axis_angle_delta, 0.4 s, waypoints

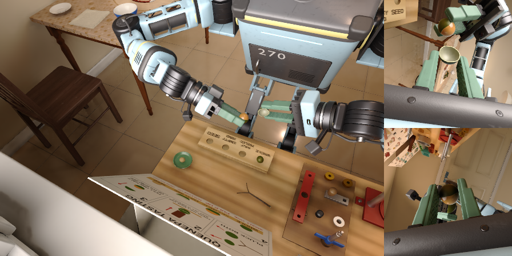R 419 -45 218, -4 93 -37, -84 -23 -49, 28. L 388 19 254, -8 -93 -37, 0 -37 93, 27. Base. Camera 828 74 743, -50 -34 -80, -47 88 -8

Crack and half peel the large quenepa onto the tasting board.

right position: 0.0 -0.4 -4.6; rotation: -0.94 0.30 0.17 16.6; gripper: 2.6
left position: 0.3 1.0 -5.1; rotation: 0.36 -0.84 -0.41 34.8; gripper: 2.1
base: 0.0 0.0 0.0
